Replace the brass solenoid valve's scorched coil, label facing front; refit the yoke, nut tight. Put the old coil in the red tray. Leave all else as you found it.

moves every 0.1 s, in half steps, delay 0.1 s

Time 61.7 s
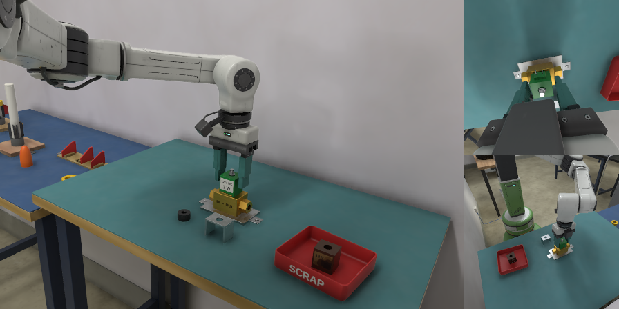C521 R504597457500600500582500443052e426527432

R499480497
R499460497500500500516
R498434495
R494428477
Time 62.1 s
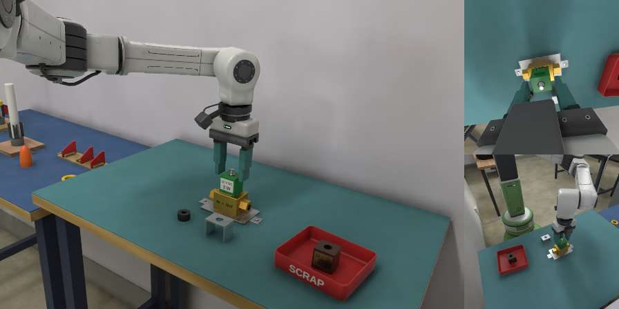C521 R504591457500600500582500443052e425525432

R485454438e472478501
R479492406e462500494
R477524396e467520490
R480546409
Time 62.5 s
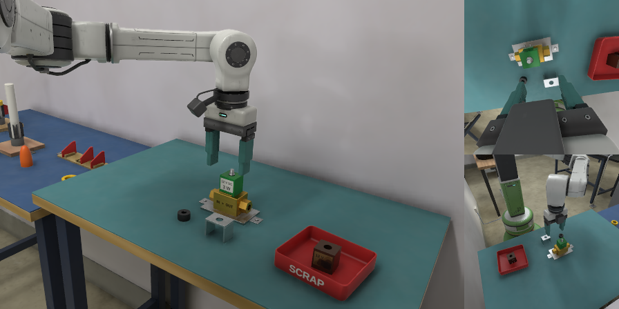C521 R501584443500600501582500443068e420521432

R484566435
R491570464
R496556487
R499534497
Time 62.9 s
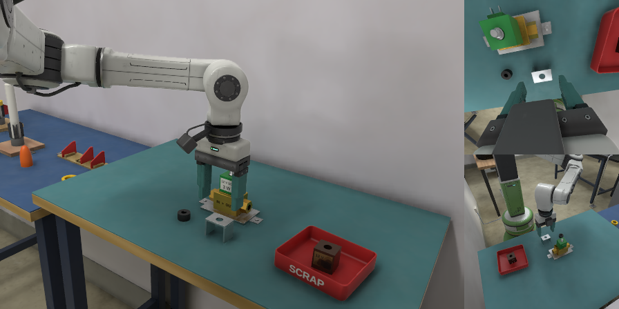C521 R498597431500600500583500444068e416529429

R500516500
hold
hold
hold
R500512500
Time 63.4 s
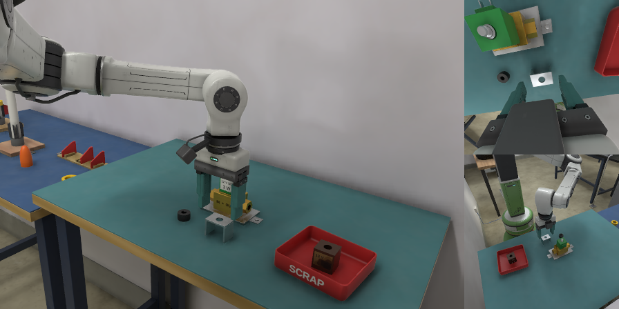C521 R498600431500600500582500443068e416532428

R500524500e503504499
R501532498500498500500e504510497
R501530498
R501528498
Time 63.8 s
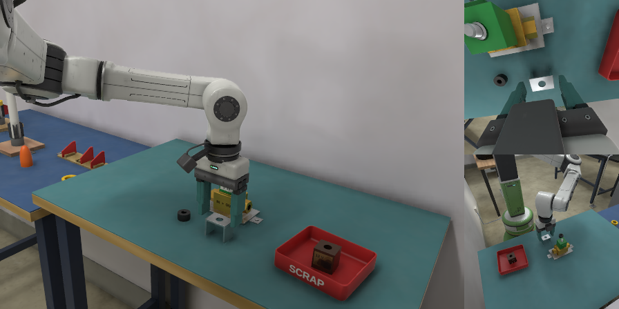C521 R498605431500600500583500444068e416533428

R500524500
R500514500
hold
hold
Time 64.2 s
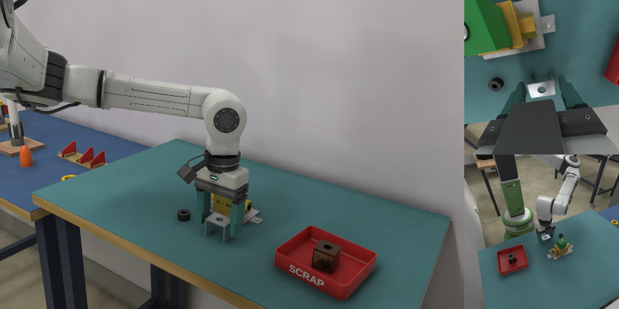C521 R498610431500600500583500444068e417536427

R500500500500500500473
hold
hold
hold
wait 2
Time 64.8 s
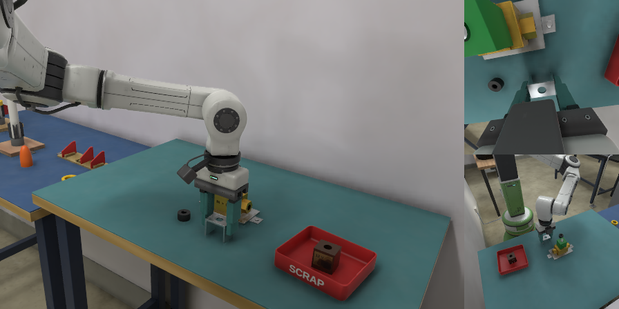C521 R498610431500600500583500444048e417536427

hold
hold
R498498499500500500504
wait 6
R500482500
R500462500
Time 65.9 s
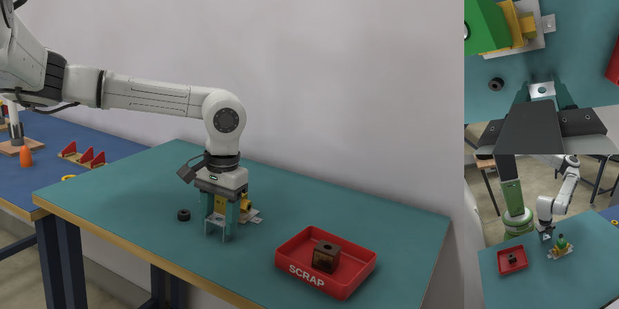C521 R498610431500600500583500444048e417536427

R500434500
R502412501e498452517
R502394505e499438520
R505390516
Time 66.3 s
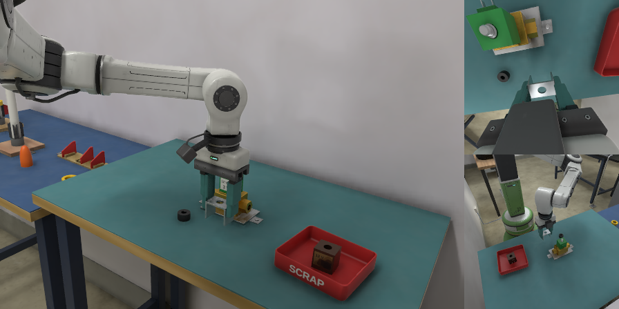C521 R498597431500600500583500444048e416530429

R511410548
R518440579
R521470594
R521492590e534484508
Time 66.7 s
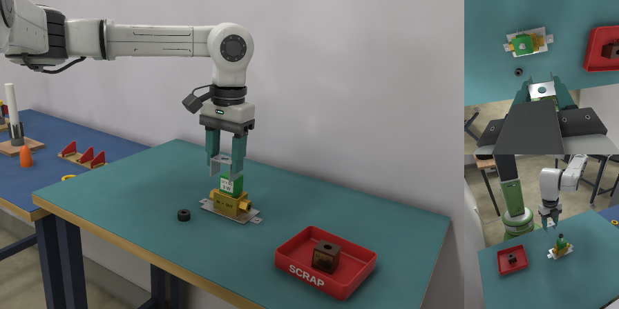C521 R500579440500600500583500444048e418520432

R517512572e527494505
R510524550
R505532525
R502530510
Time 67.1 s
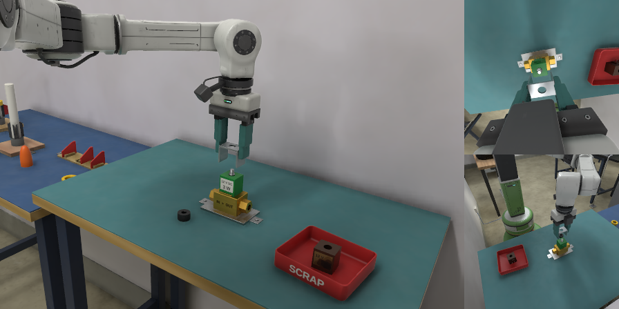C521 R504580456500600500583500444048e424518434

R501520503
hold
hold
hold
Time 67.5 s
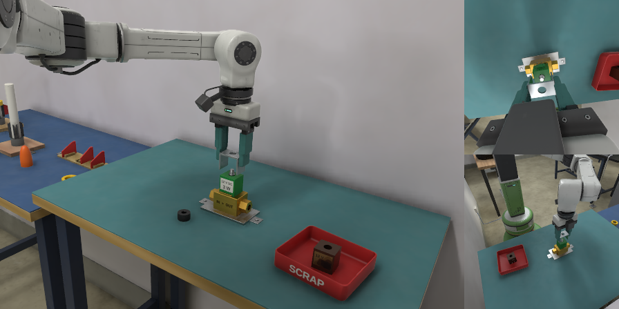C521 R504584457500600500583500444048e425521433

R499506497
R499516497
R499522497
R500522500
R500526500
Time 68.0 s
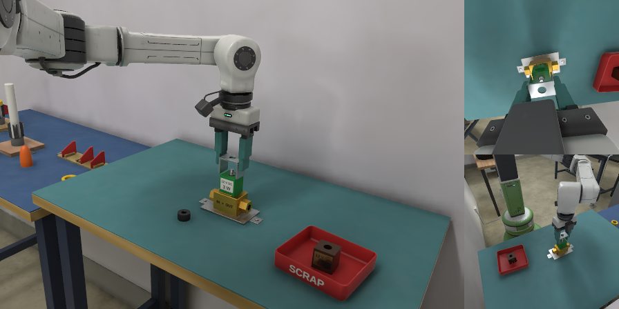C521 R504587457500600500583500444048e425523433

R500530500
R500528500
R500522500e503504499
R500514500
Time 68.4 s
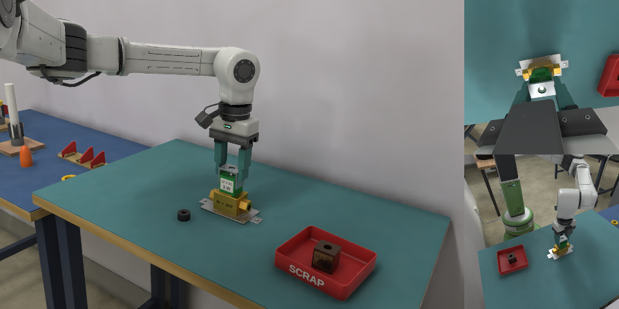C521 R504593457500600500583500444048e425526432

R500510500
R498506499
hold
R499500497
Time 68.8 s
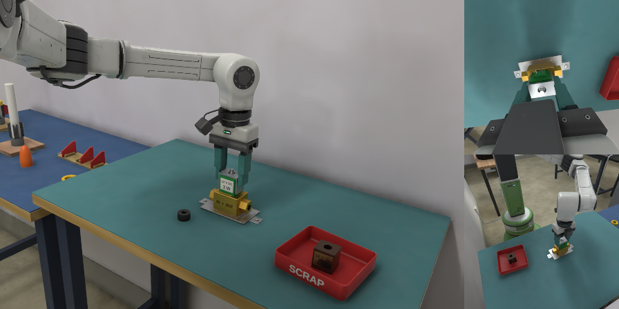C521 R504596457500600500583500444048e426526432

hold
hold
R499500497500500500512
hold
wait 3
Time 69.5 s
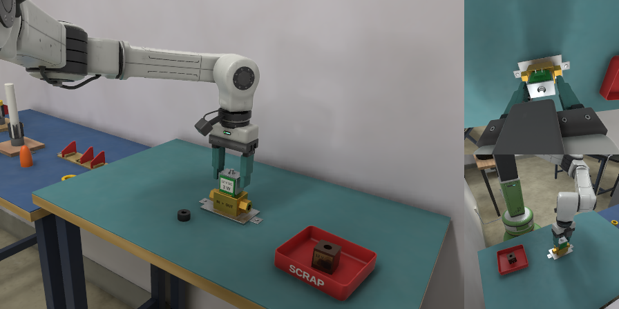C521 R504596457500600500583500444060e426526432

hold
R500490500
R500476500
R498454499500490500488
R493434496500472500500
